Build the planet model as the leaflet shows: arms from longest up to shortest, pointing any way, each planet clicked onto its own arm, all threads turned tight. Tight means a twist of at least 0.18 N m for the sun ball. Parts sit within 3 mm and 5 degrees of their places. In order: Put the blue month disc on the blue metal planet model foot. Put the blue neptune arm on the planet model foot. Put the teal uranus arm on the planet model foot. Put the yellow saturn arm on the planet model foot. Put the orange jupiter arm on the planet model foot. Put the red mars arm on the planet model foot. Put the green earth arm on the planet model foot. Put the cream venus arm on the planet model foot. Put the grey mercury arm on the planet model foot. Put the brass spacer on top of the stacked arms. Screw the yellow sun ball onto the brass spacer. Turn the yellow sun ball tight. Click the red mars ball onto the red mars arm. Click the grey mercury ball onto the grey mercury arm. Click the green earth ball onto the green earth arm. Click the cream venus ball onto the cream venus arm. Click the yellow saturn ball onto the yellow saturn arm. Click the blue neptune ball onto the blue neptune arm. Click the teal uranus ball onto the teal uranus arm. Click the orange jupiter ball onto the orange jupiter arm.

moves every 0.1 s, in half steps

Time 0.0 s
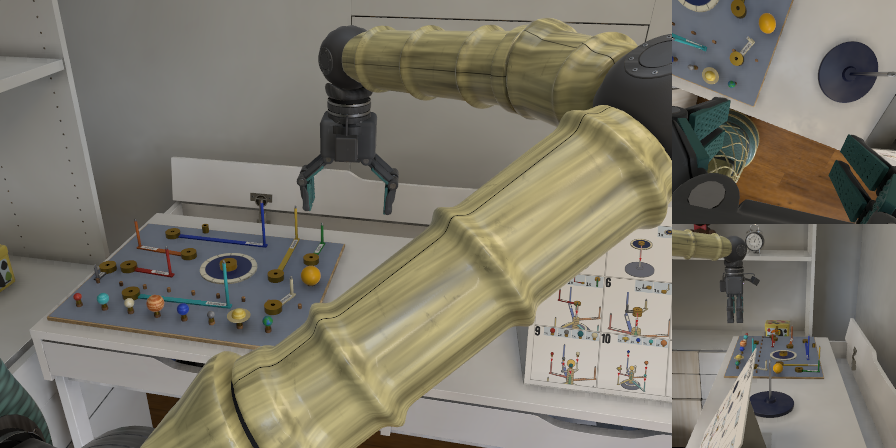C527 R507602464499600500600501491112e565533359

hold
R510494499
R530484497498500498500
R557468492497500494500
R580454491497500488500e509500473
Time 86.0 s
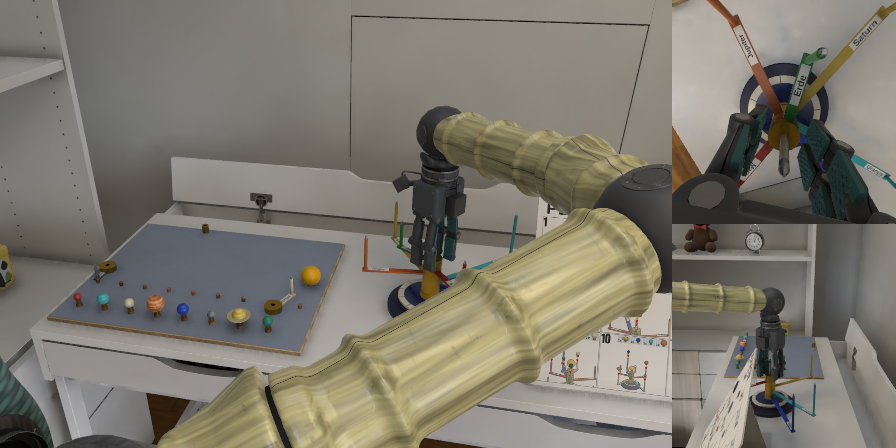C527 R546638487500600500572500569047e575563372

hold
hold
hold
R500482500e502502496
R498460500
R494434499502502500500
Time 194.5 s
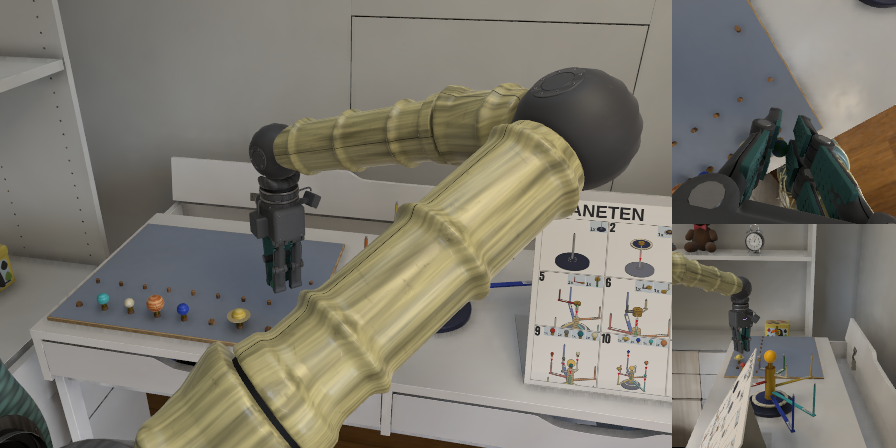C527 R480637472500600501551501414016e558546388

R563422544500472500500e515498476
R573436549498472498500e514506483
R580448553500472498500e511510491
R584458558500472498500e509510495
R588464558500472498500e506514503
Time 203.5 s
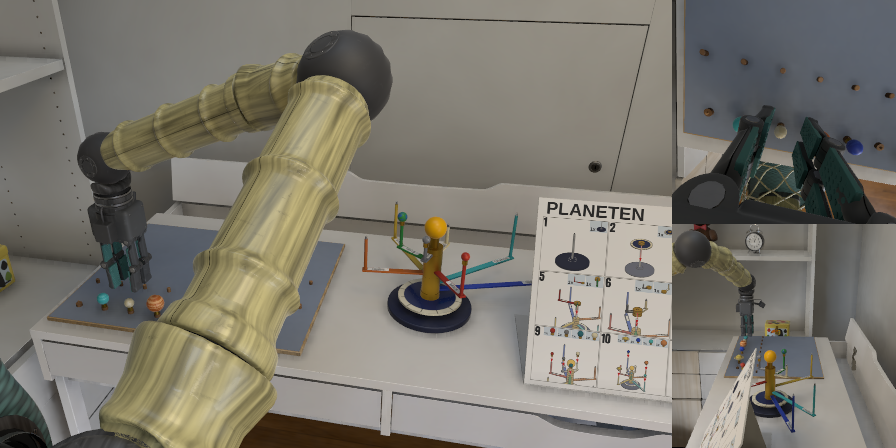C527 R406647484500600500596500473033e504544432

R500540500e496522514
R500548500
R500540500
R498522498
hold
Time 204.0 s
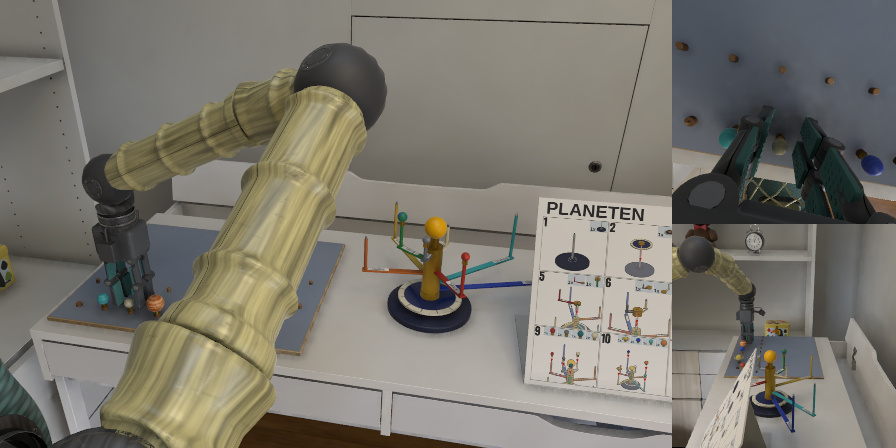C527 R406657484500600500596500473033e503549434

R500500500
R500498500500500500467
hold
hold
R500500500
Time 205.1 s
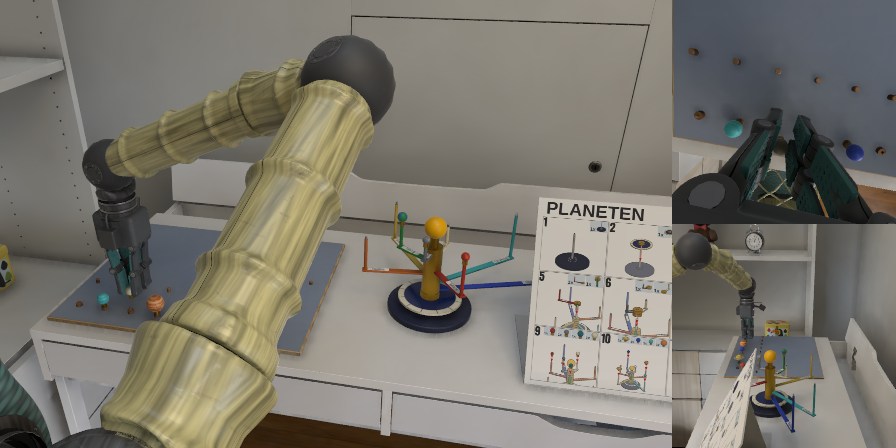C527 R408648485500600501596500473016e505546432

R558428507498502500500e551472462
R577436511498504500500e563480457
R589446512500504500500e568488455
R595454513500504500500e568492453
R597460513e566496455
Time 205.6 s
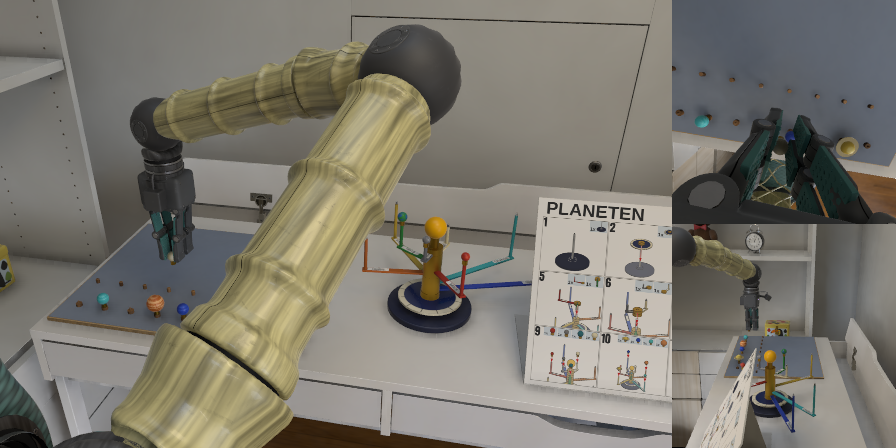C527 R431633488499600500595501470016e522541420

R599466513498504498500e561500457
R601472514500504498500e559502456
R601474514500504498500e557506456
R601474514500504500500e555508456
R601476514e551508458
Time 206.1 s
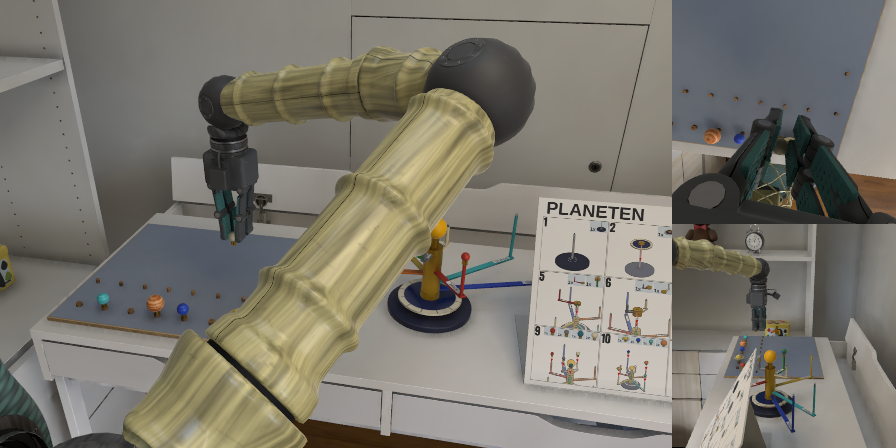C527 R459625492499600500594501467016e539542408

R601476514500504498500e547508459
R601476514500504498500e543510461
R601478514500504498500e541512460
R601476514500504498500e539512462
R601476514500504500500e534512466
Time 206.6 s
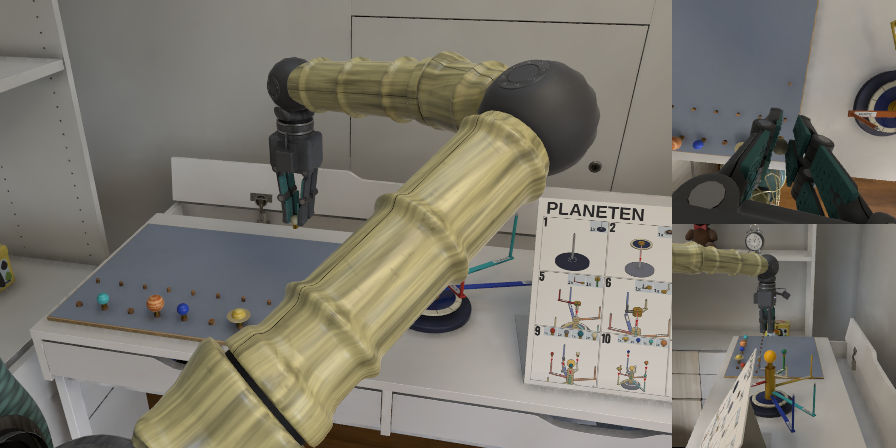C527 R485620495500600500593500464016e552546397

R601476514e532512467
R601476514500504498500e527512471
R601476514500504498500e523510474
R601478516500504498500e521510476
R601478516500504498500e518510480
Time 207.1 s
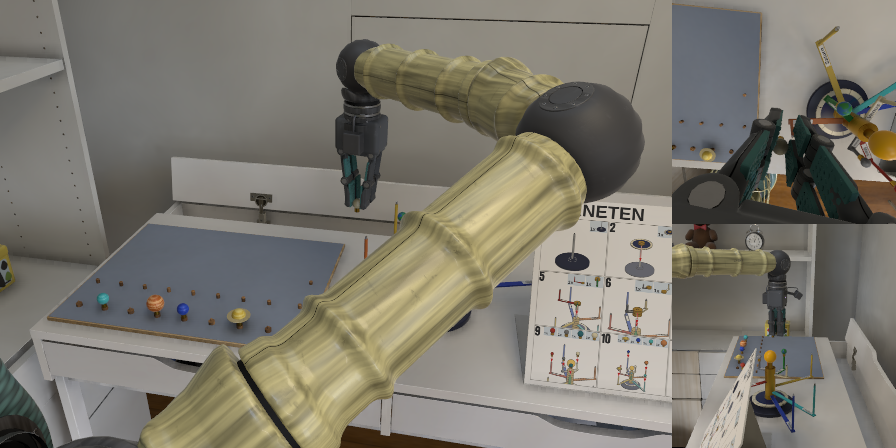C527 R513613499499600500592500461016e560549389

R601480514500504498500e518512482
R603484514500504498500e516512486
R603492514e513512489
R601500514500502500500e511514493
R597514515500504500500e510520497
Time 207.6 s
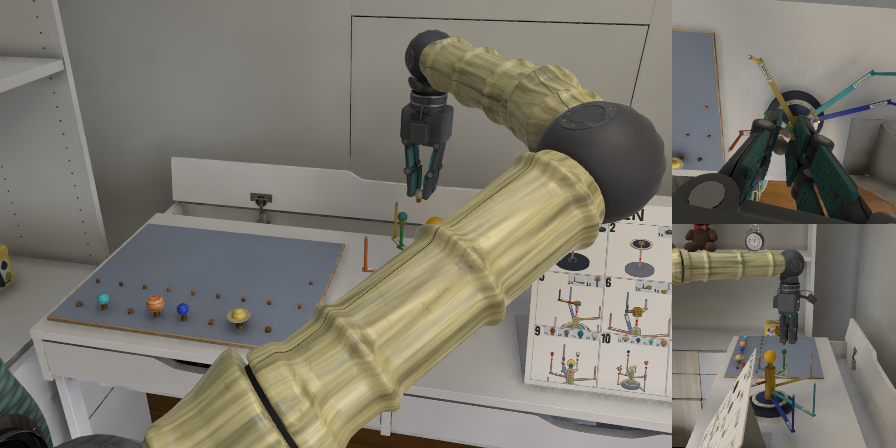C527 R544611504499600500590501457016e564553385

R589528514e510524501
R559536509e508520501
R526536505e506516501
R504522500
R498506500
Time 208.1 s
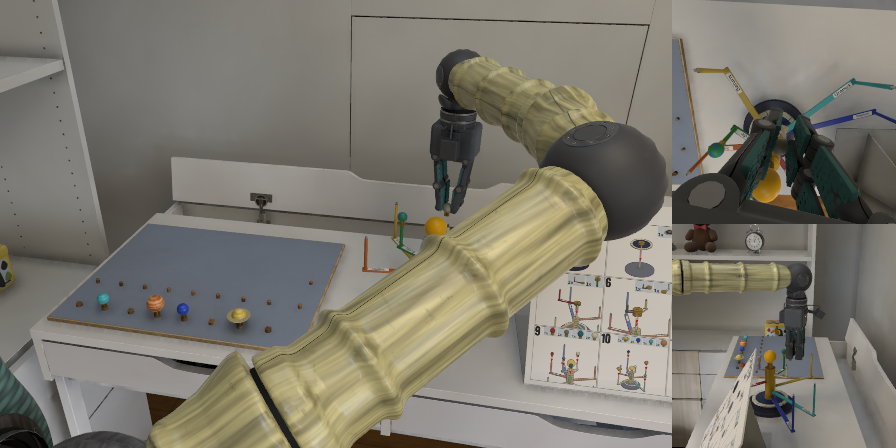C527 R556619505500600500590500457016e566558386

hold
hold
R498500500
hold
hold
R496498500
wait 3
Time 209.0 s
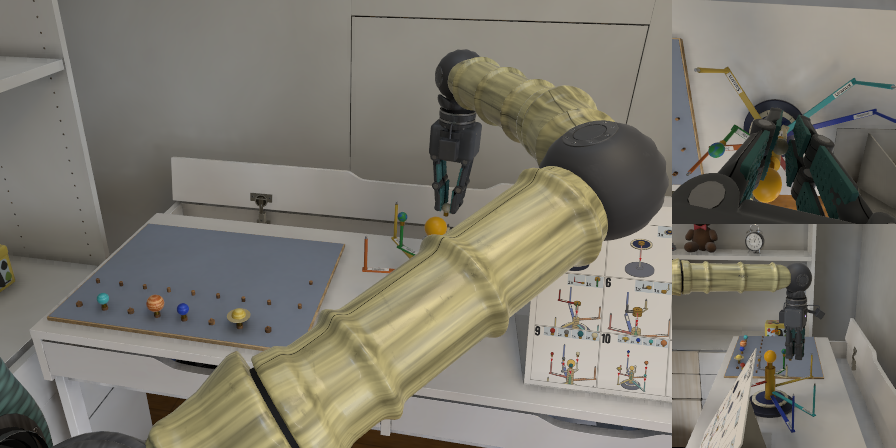C527 R555619505500600500590500457016e566558386

R501500490500500498500
R502504480
R502508482
R501512492
R498514500
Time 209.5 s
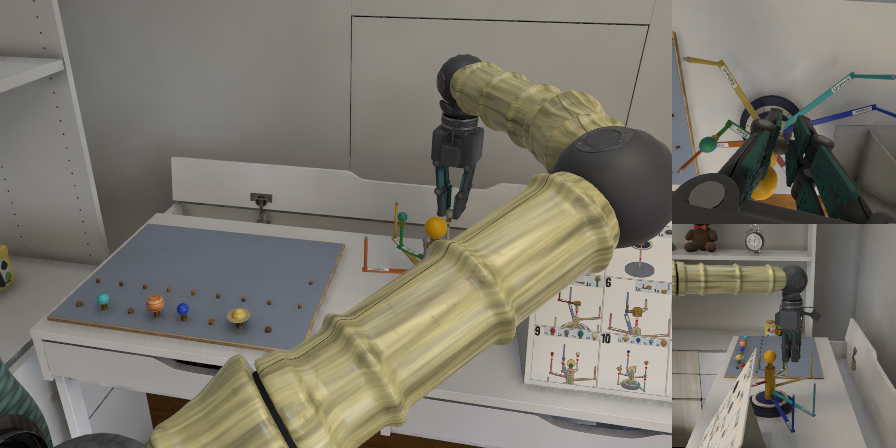C527 R556621502500600500590500457016e568558383

R498512500
R498506498
hold
hold
R498502500
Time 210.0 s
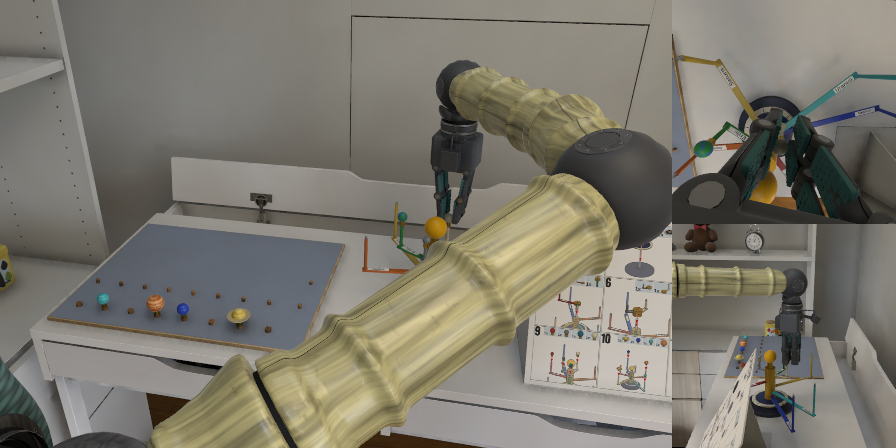C527 R556623502500600500590500457016e568559383

hold
R498504500
R498510500
R498516500
R498520500
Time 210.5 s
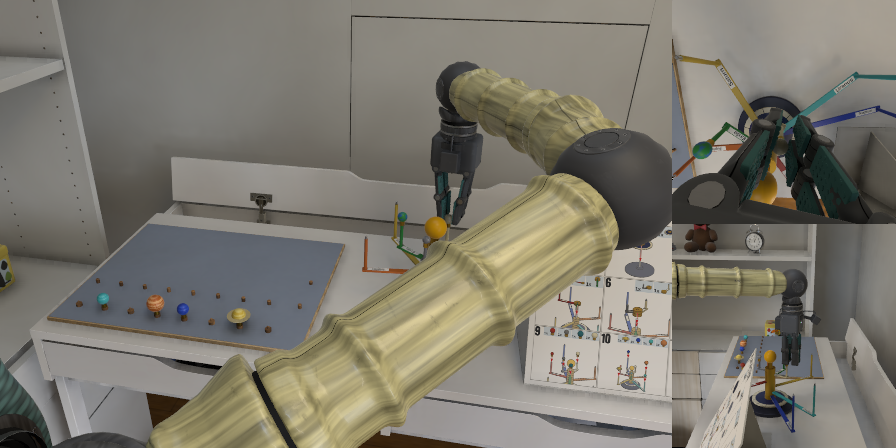C527 R556623502501600500590500457016e568559383

R498520500
hold
hold
R498508498
R498496498e503502494
R498494500e502504496
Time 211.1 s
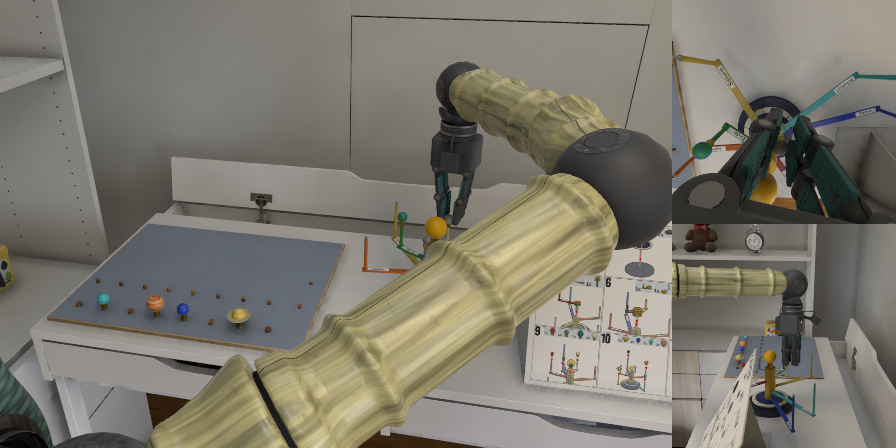C527 R556623502500600500590500457016e568559383

R498494500
hold
hold
R498494500502500498513
hold
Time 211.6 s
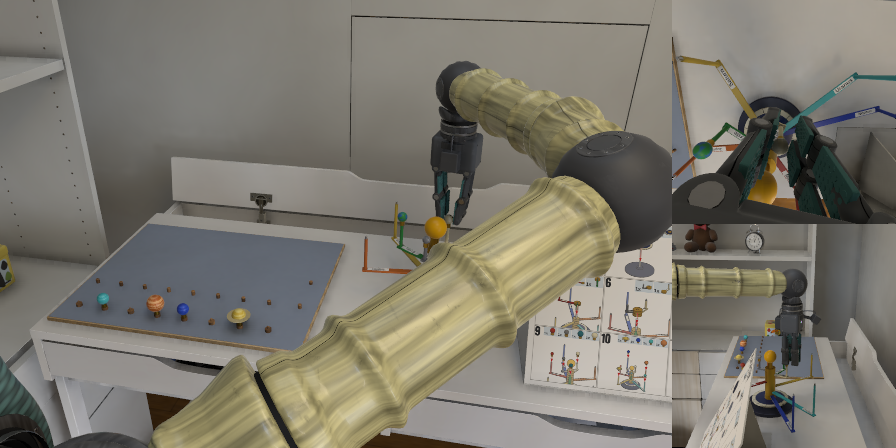C527 R556623502501600500590500457021e568559383

R498496498500500500500
hold
hold
hold
hold
R498482500
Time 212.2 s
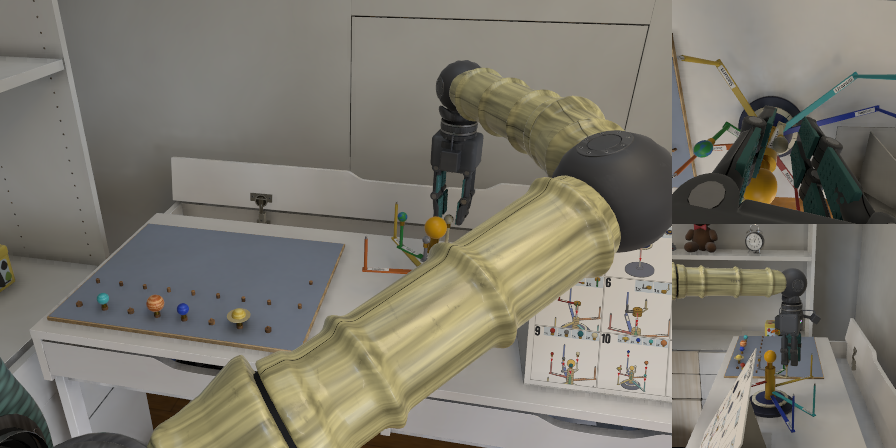C527 R556623502501600500590500457029e568559382

R492464499
R471446491500504500500
R446442482500506500527e495476489
R421458473500510500500e497480488
R407484469500514500500e497482490
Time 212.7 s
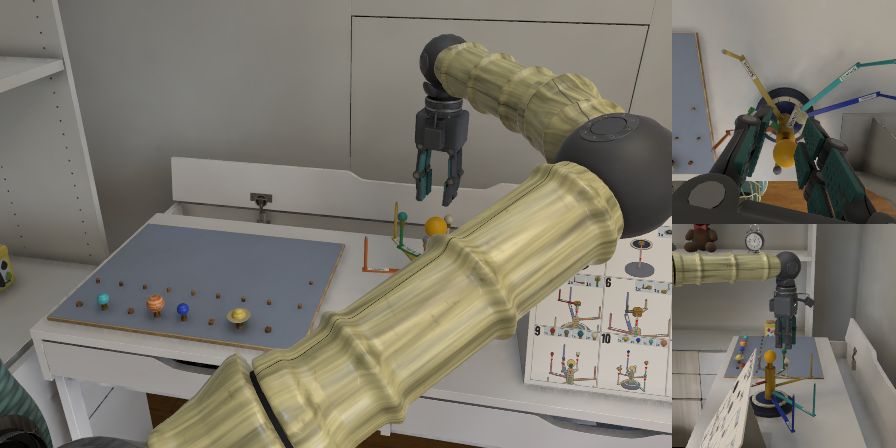C527 R545611499501600501588500453047e567554380

R401502469498516500500e497484494
R401512469498514500500e496488496
R401518469500514500500e494488499
R401522467500516502500e492488503
R403526467500516502500e489488511
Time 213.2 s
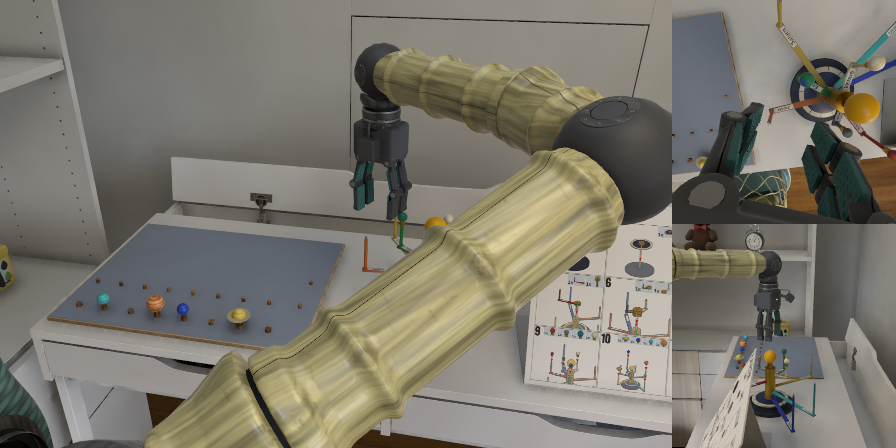C527 R519614490501600501580499440056e566549379

R403528469500514502500e488490513
R403530469500514502500e484488516
R403530469500516502500e482486520
R403532469500516502500e479486524
R405534469500514502500e475486529
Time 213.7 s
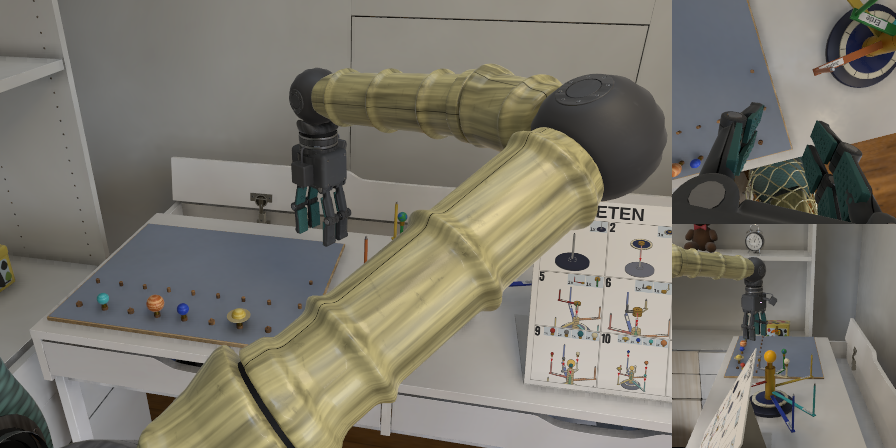C527 R493622481501600501571500430056e561545384

R407538469498514502500e472488533
R407540469500516502500e470488535
R409546471500516502500e467490539
R413552472500514502500e465492542
R422562475500512502500e465498544
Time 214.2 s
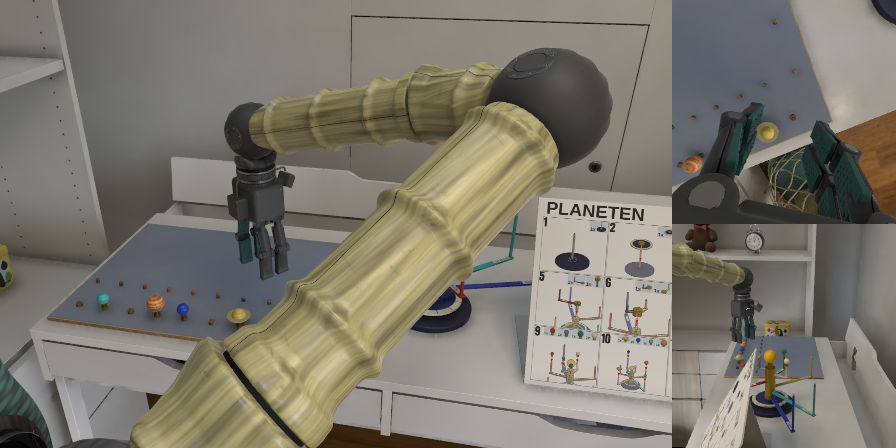C527 R468634473501600500560500420056e552542394

R434566478500510502500e467504543
R457560487500506502500e478510534
R481546494e489514523
R494524497e499510510
Re502504502
